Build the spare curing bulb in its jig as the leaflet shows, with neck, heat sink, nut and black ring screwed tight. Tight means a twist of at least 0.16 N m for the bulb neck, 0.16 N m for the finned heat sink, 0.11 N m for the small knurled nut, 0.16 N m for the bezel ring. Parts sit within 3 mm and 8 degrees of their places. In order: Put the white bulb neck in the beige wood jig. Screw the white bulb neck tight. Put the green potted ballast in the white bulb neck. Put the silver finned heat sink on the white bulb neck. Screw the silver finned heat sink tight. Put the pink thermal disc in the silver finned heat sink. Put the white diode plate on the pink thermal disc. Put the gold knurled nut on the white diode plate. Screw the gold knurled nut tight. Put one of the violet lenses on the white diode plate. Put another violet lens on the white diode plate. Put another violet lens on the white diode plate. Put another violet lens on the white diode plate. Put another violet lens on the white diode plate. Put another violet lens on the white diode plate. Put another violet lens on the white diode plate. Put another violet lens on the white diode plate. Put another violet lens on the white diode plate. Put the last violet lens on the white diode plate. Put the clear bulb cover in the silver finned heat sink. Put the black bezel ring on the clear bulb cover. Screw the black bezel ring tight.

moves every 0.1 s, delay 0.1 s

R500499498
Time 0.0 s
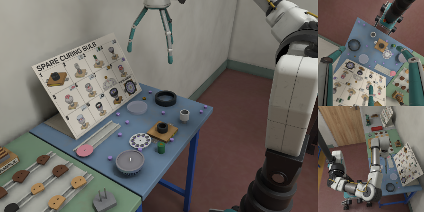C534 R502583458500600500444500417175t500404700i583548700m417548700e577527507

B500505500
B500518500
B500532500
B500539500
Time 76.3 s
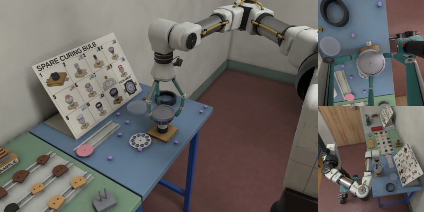C534 R507633436500600500507500400087t500450699i543524699m457525700e584560487

R500498499500574500500
R500499499500574500500e500497499
R500499499500575500500
R500499498500575500500
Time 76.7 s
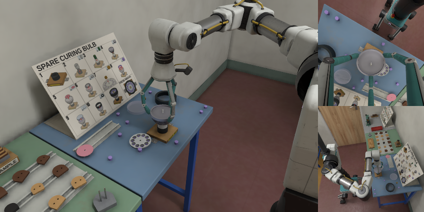C534 R507633436500600500427500432087t500451699i543525700m457525700e584559486

R500499498500574500500e501498500
R500499499500574500500
R500498499500574500500
R501498499500574500500i486495498m512491498e503497501
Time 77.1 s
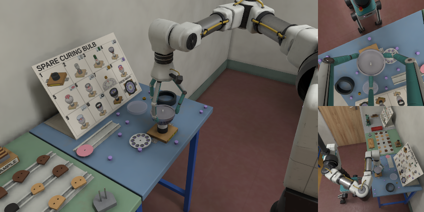C534 R507633436500600500401500514087t500450699i544524700m458526700e584558486

R501499499500574500500i485497498m510489498
R500499499500575500500i483500498m508485498
R500499499500575500500e501497500
R500499499500576500500
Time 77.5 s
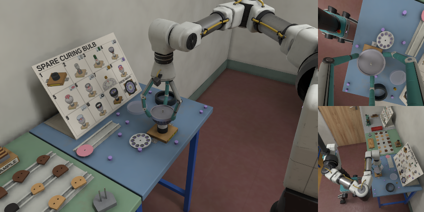C534 R507633436500600500447500585087t500451699i544522699m458527699e584557486

R501499498500574500500
R501499498500564500500e503497501
R500499499500549500500
R500498499500530500500
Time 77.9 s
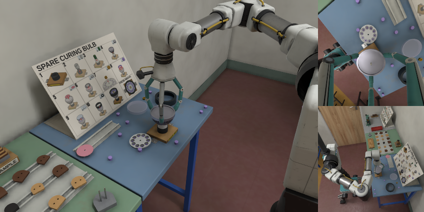C534 R507634436500600500526500597087t500450699i544524699m457524699e584556486

Ri483498499m510489499
hold
Ri485497499m508486499
hold
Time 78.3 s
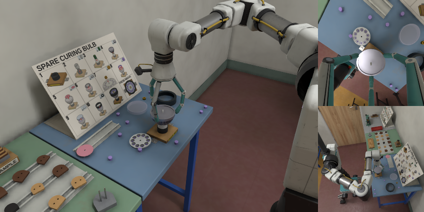C534 R507633436500600500542500591087t500450699i543525699m458526699e584555486

Rt500507500i489498499m507490499
Rt500503500i496499500m502497500
Rt500499500i501500500m500501500
R500498498t500499500i501501500m499501500
Rt500498500i501501500m498501500
Rt500498500i502502500m498500500
Rt500495500i505503500m495502500
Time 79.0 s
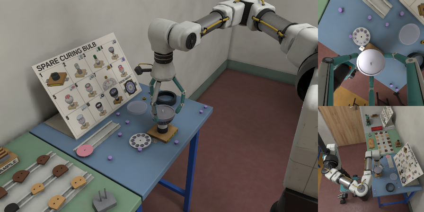C534 R507633436500600500543500590092t500448699i545526699m456528699e584555486

Rt500495500m495502500
Rm496501500
hold
R500494499t500506500i495497500m505496500
R499484498t500512500i490494500m510494500
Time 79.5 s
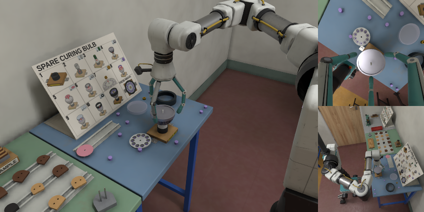C534 R507633436500600500544500590101t500443699i549529699m451529699e584555486

R492477495500495500500t500513500i490493500m510493500
R477477489500486500500t500512500i490494500m510494500
R462484483500476500500t500512500i490494500m510494500
R451494479501470500500t500512500i490494500m510494500
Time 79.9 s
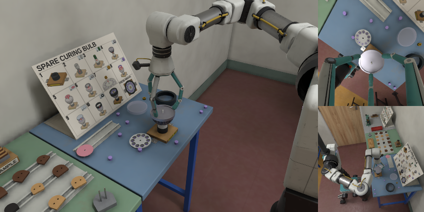C534 R503627434500600500535500594071t500459699i537521699m463521699e577552483

R446503477501467500500t500501500i498499500m502499500e452503475
R445509476500466501500t500505499i493496499m507496499e453507473
R445513476500466501500t500503500i497498500m503498500
R445515476500466501500t500503500i497498500m503498500
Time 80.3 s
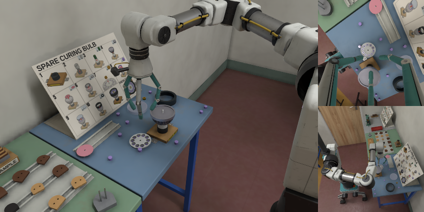C534 R484628427501600500496500600053t500467699i529516699m472516699e560554474

R445517477500466501500t500506499i492496498m508496498
R446519477500466501500t500500501i499500500m501500500
R447520477500466501500t500504499i494497499m506497499
R447522477500467501500t500497501i503502502m496502502e462516456
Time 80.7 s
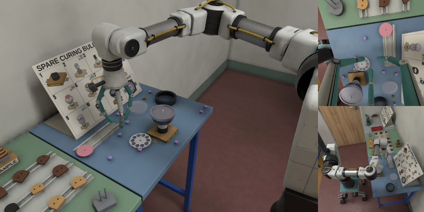C534 R462635419501600499452501588043t500471699i524514698m476514699e544560461

R448523477500468502500e462516452
R450525478501469502500i504502501m496502501e465517449
R456526481501472501500e471519450
R467525485501478501500
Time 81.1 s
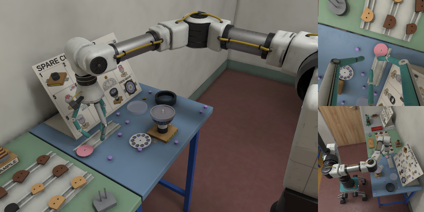C534 R447643413501600499426501567048t500470699i526515700m474515700e531565443

R479519491500486501500
R490510495
hold
hold
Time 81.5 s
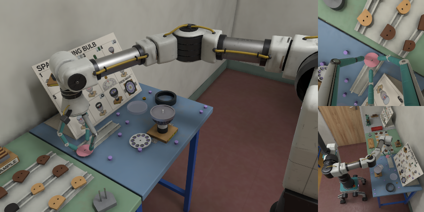C534 R439649410501600499416501554048t500470699i526515700m474515700e527569436

hold
R501508499
R500515500
R500516500
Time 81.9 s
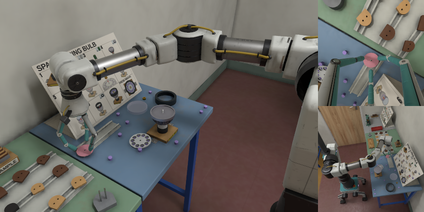C534 R439650410500600500416500554048t500470699i526515700m474515700e527570436

R500509499
hold
hold
hold
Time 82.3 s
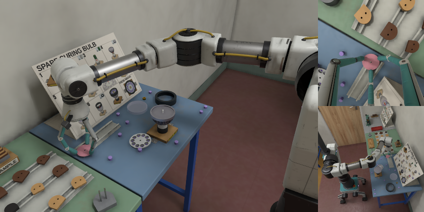C534 R439654410500600500416500554049t500470699i527516700m473515700e527571436

Rt500503500
Rt500505500
R500500499
Rt500505500
Rt500501500
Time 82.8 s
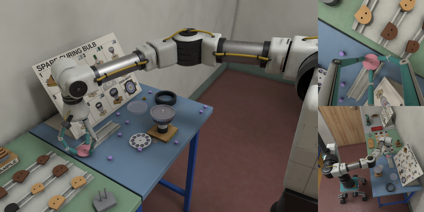C534 R439654410500600500416500554047t500472700i527516699m473516700e527571435

Rt500505499i494496499m506496499
Rt500506498i492495498m508495498
Rt500507498
hold
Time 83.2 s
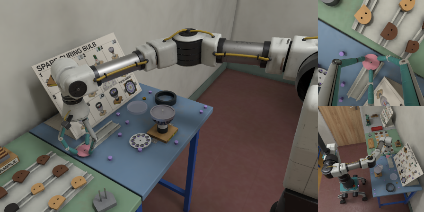C534 R439654410500600499416500554043t500473699i524514699m475514699e527571435

hold
R503495500501499500500
R508489502501498500500
R519481507500494501500
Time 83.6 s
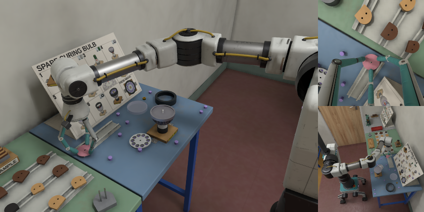C534 R439653410500600500415500553042t500473699i524514699m476514699e528571437

R531476511500491501500e519485539
R543474516500487500500e528482548
R550474518500485499500e533482549
R553473520499483499500e537484549
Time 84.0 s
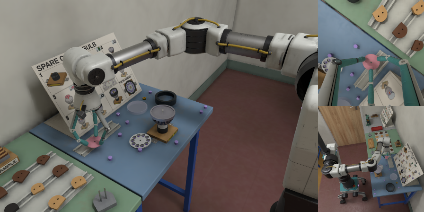C534 R452645415499600501409499542042t500473699i524514699m476514699e537565452

R555473521499483499500
R555474521500483499500
R556475521500483499500
R555476520500483499500
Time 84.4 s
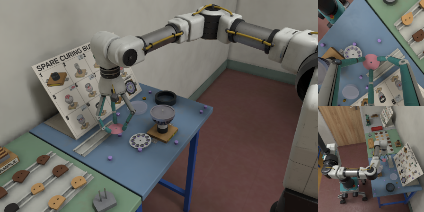C534 R471636422499600500402499522042t500473699i524514699m476514699e552560468

R556476521500483498500
R556478521500483498500e546487530
R556479520500483498500
R554482520500483499500
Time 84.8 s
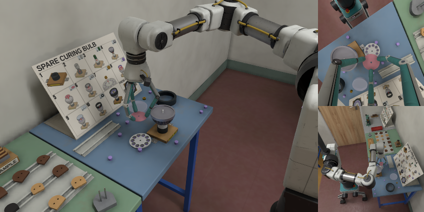C534 R491628430499600500400499501042t500473699i524514699m476514699e569556479

R551485518500484499500
R540494514500488499500
R528501509500492499500
R514504504500495499500
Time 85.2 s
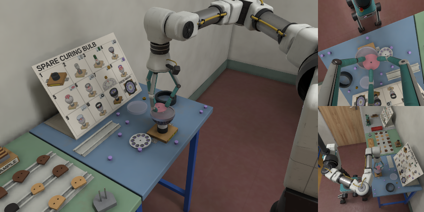C534 R506625435499600500401499486042t500473699i524514699m476514699e583555486

hold
hold
hold
R500502499500501499500
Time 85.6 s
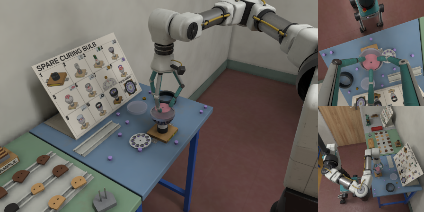C534 R507626436500600499401500483042t500473699i524514699m476514699e584556486

R500505499
R500506499500500499500
R500504499
hold
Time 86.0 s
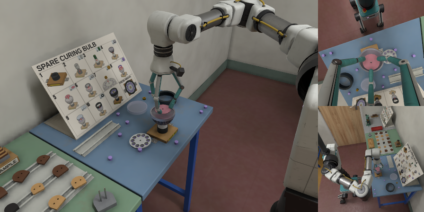C534 R507628436501600499401501483042t500473699i524514699m476514699e584557486

R500500498
hold
R501499498
R502499498
R502499499
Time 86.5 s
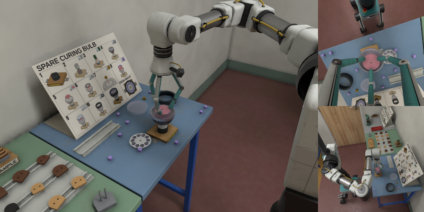C534 R508629436501600499401501483042t500473699i524514699m476514699e584557486

R501499500
R500500500
hold
R500500498
